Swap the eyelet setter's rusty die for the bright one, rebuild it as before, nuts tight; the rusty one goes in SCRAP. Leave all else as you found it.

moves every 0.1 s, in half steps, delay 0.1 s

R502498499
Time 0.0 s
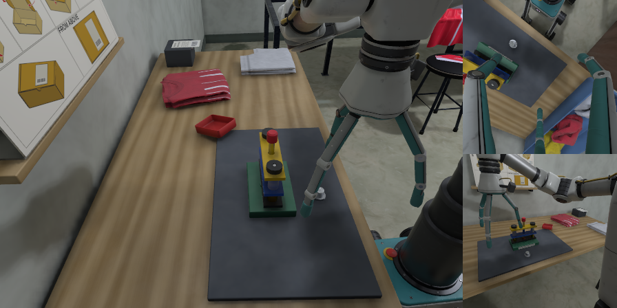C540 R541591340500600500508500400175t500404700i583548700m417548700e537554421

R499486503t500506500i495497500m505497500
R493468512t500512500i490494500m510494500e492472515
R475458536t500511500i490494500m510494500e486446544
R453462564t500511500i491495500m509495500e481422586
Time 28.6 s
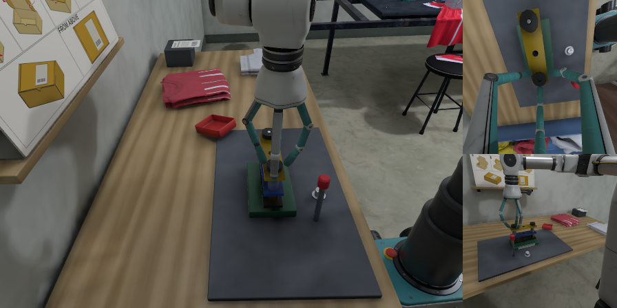C540 R514600363500600500570500428039t500474699i522513699m478513699e535523449

R501498497500656500500t500500501i499499500m501499500
R504498498500614500500t500504499i494496498m506496498e501492502
Rt500510497i488493496m512493496
Rt500513496i484491495m516491495
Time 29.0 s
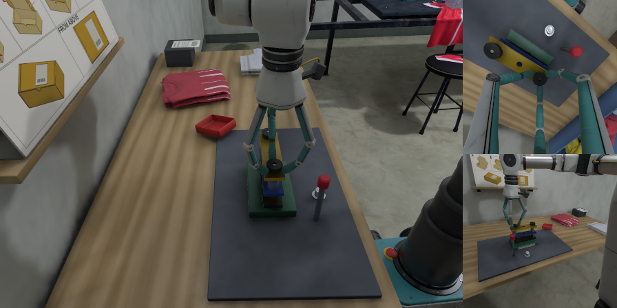C540 R514600362500600500500500400028t500479699i518510698m483510698e535522449

Rt500509498i488494497m511493497
Ri488495497m511492497
Rt500509498i487495496m512492496
R502498499500474500500
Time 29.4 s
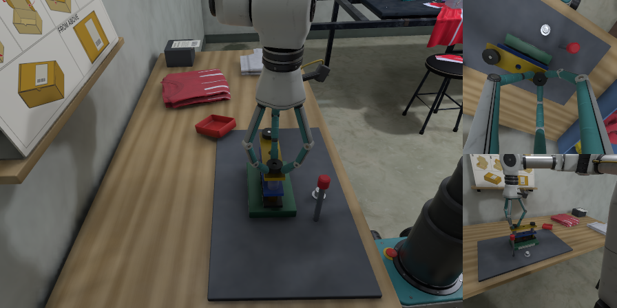C540 R514600362500600500493500400026t500480699i517509699m483510698e535521449

R502498499500428500500i486494495
R502498499500382500500t500510497m513492495
R501498497500354500500i487492495m514493495
R501498497501342502500t500508498i490493497m513495497
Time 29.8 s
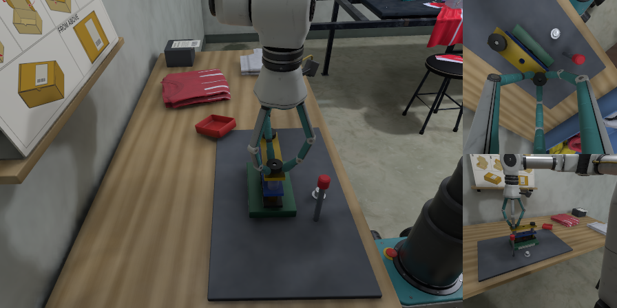C540 R514600363500600499532500405026t500480699i516510699m483509698e535522449

R503496496501338502500t500506498i492494497m511496497
R504496498501336502500
R504498498500336500500
R502498499500336500500i491495497m510496497e500502500
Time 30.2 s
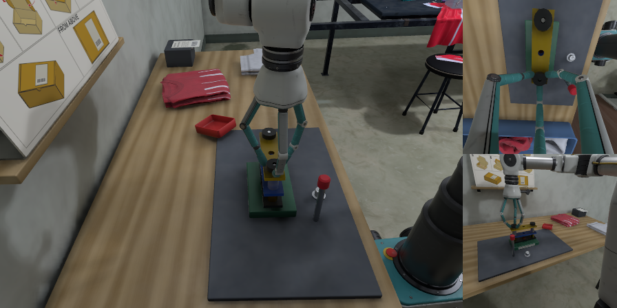C540 R514600363500600500597500475026t500480699i516509699m483509699e535524449

R502498499500338500500
R504498498501338502500
R504498498501338502500
R504498498500336500500
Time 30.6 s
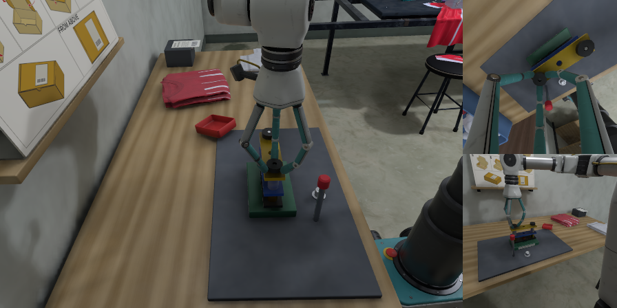C540 R514600363500600500586500550026t500480699i516510699m483509699e535524449

R504498498500336500500
R504498498500336500500
R504496498500336500500i490494497m511496497
R504496498500336500500t500509498i488493496m513495496
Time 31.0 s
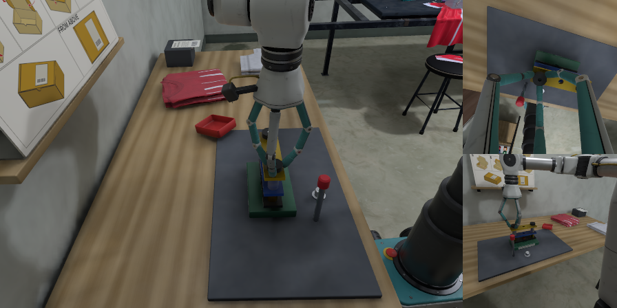C540 R514600363500600500515500599026t500479699i517509699m483509699e535525449

R502498499500336500500t500510497i486493495m514494495
R502498499500338500500t500511497i485492495m514494495
R502498499500338500500
R502496499500338500500e500500500
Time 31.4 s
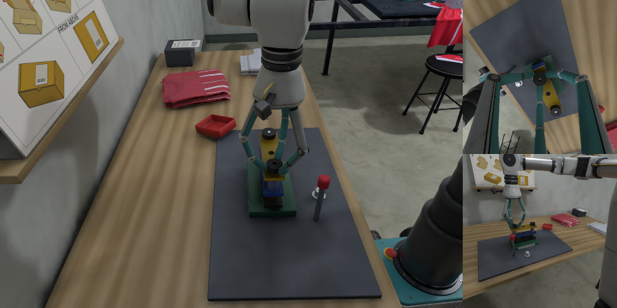C540 R514600363500600500425500566026t500480699i517509699m484509698e535527449

R502496499500336500500
R502496499500336500500
R502498499500336500500
R502498499500336500500
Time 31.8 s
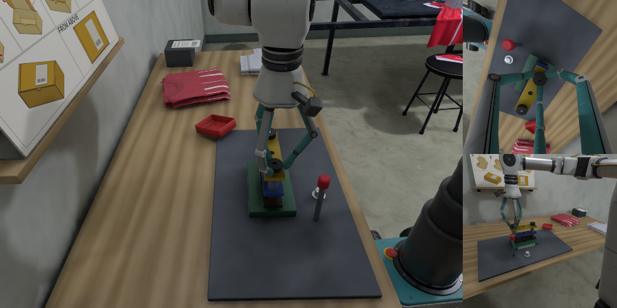C540 R514600363500600500402500483026t500480699i517509699m484509698e535527449

R504498498500336500500
R504498498500390500500t500505499i492496498m507497498
R502498499500486500500t500499500i500499500m500499500
R501498497500576500500i501500500m499500500
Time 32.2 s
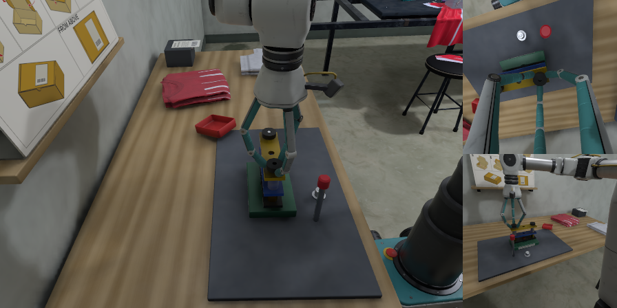C540 R514600363500600500433500426026t500480699i517510699m483510699e535528449

R501498497500632500500t500498500i502500500m499501500e500494500
R504498498500652500500t500498500i501502500m498501500
R502498499500660500500t500497500i501502500m498501500
R504498498500662500500t500499500
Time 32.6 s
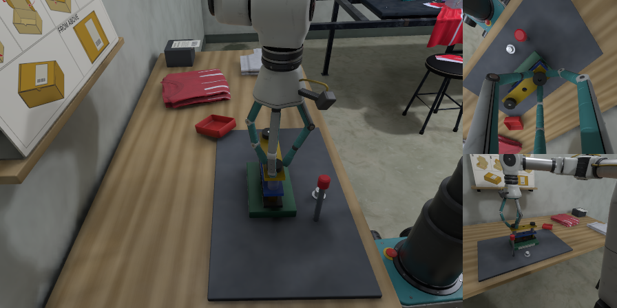C540 R514600363500600500402500482032t500477699i519511699m481511699e535527449

R502498499500664500500t500499500i502502500m498501500
R501498497500662500500t500498500i502502500m498501500
R503496496500662500500t500498501i502501500
R504496498500662500500m499501501e501494502
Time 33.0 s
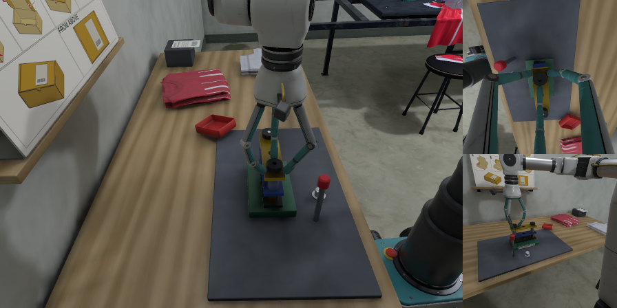C540 R514600363500600500424500565037t500475699i522513699m479512699e535527449

R504498498500664500500
R502498499500664500500m499500500
R502498499500664500500
R501498497500662500500
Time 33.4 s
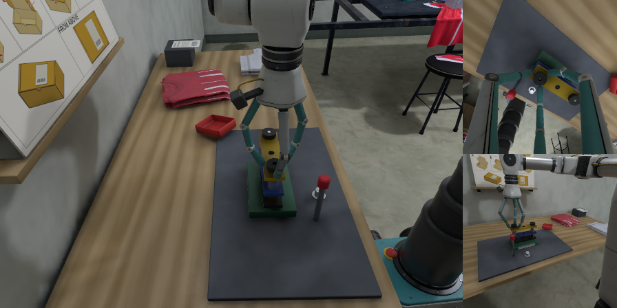C540 R514600363500600500503500600039t500474700i522513699m478513699e535526449

R501498497500662500500
R504498498500662500500e500492500
R504498498500664500500
R504498498502664499500
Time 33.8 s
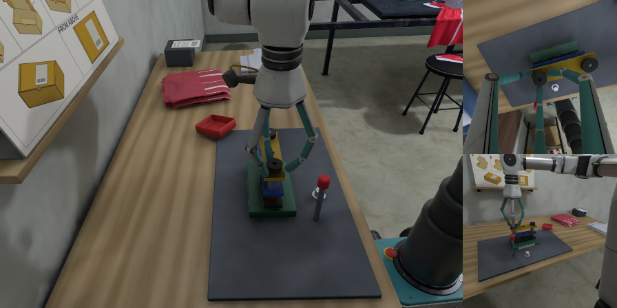C540 R514600362500600499586500551039t500474700i522513699m477513699e535525449

R502498499502664499500
R501498497502662499500
R502498499500662500500
R504498498500662500500
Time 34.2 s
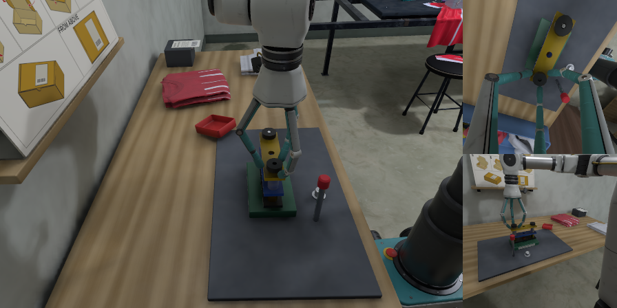C540 R514600362500600500597500476039t500474700i522513699m477513699e535524449

R502498499500664500500e502490504
R501498497500664500500t500505500i495497500m504498500
R501498497500664500500i491495500m509495500
R503498496500636500500t500505500i496498500
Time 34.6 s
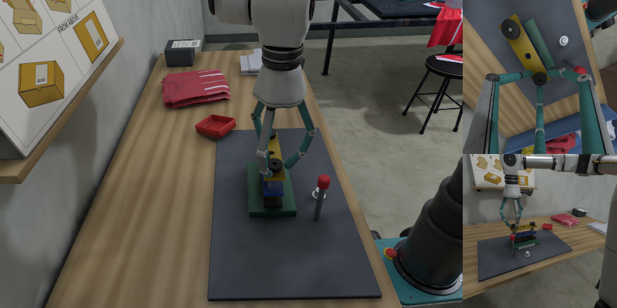C540 R514600362500600500542500409033t500477700i520511699m480512699e535522449

R504498498502588499500t500505500m500500501
R504498498502544499500t500504499i495498499m503498499
R504498498t500507497i488494496m509494496
Rt500511496i484491494m515491494
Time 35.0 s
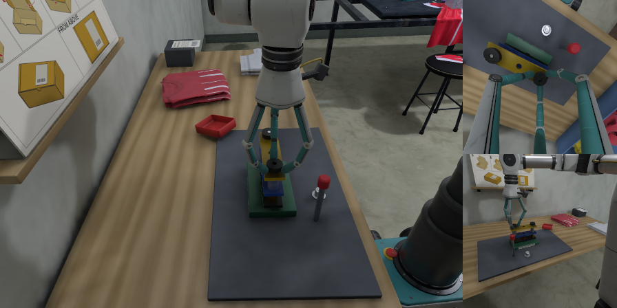C540 R514600363500600500494500400027t500480700i517509700m483510700e535521449

Ri485492495
Rt500510497
R504496498500492500500i485492495
R504496498500452500500
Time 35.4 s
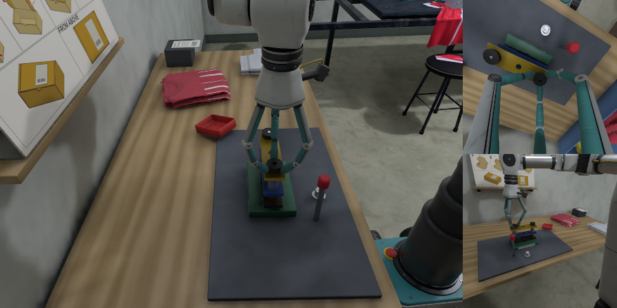C540 R514600363500600500493500400025t500481699i517509699m483509699e535521448

R504496498500406500500
R504496498500368500500t500511497i485491495m516494495
R504496498500352500500i485490494m517494494
R504496498500346500500m518494494
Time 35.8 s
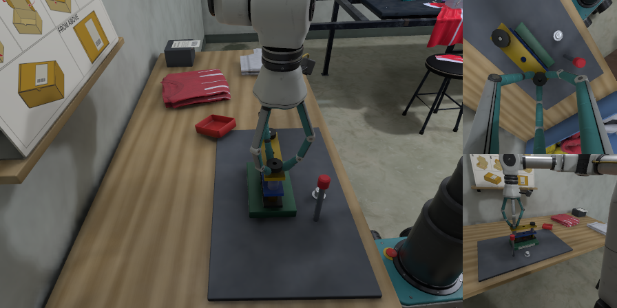C540 R514600363500600500541500409025t500481699i516510699m482508699e535522449

R504496498498344501500m518495494
R504496498498342501500
R504496498500342500500e500500500
R504496498501342502500
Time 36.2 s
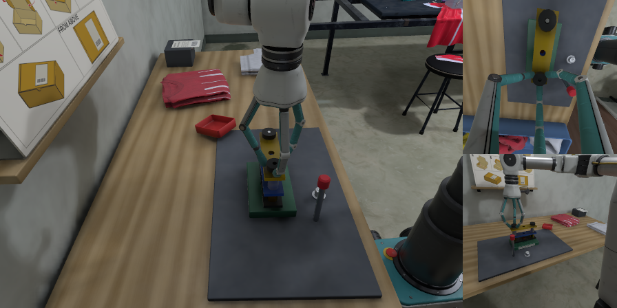C540 R514600363500600499596500471025t500481699i516509699m483509699e535524449

R504494498501342502500
R504494498500342500500
R504494498500342500500
R504494498500342500500i485490494m518496494
